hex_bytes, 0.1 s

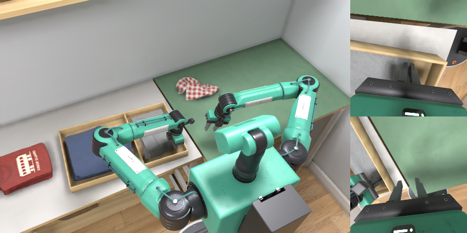R 212 1268 993, -26 96 4, 96 26 13, 35. L 36 1364 954, 0 100 0, 36 0 -93, 7. Base. Camera 2166, 2 76 64, 100 -3 0

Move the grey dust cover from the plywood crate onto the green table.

800800800800800800ADC7FE7FE7F3800800800EEF800800800
